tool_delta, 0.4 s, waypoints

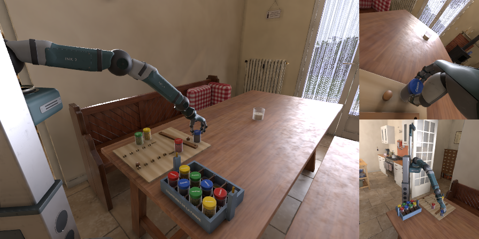R 94 485 962, -4 100 9, 91 0 42, 39, tips 15 19 124, 24 73 125, 6 73 125. Base. Camera 1303, -1 39 92, 100 2 0

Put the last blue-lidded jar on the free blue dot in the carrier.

R493497471500500501486t501514498i499492498m500495499 B500500500
